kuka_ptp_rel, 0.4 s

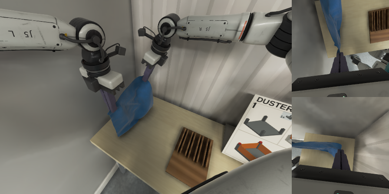R joints 109 43 -110 85 -77 64 4, 598 -212 243, 29 21 -93, 58 -82 0, 2. L joints 117 4 -115 81 -59 73 12, 467 -23 242, 2 -3 -100, -82 -58 0, 2. Torso joints 363. Base. Head -22 44. Camera 146 -31 586, 67 -27 -70, -38 -93 0

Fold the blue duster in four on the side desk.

R: PTP_REL {A1 -0.32, A2 5.81, A3 -1.90, A4 7.47, A5 -3.15, A6 -0.81, A7 1.51}
R: GRIP(0.0)
L: PTP_REL {A1 -0.54, A2 -2.84, A3 -0.42, A4 4.89, A5 -1.55, A6 -4.18, A7 6.86}
L: GRIP(0.0)
